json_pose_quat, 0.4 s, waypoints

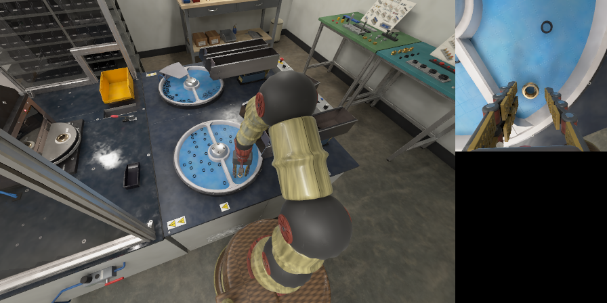R 466 -59 38, -1 0 -100, -40 -91 1, 45. Base. Camera 45 167 902, 55 -19 -81, -33 -94 0
{"arm": {"position": [0.466, -0.059, 0.038], "rotation": [0.002, 0.978, -0.206, -0.002], "gripper": 0.045}, "base": [0.000, 0.000, 0.000]}

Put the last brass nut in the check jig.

{"arm": {"position": [0.467, -0.060, 0.027]}}
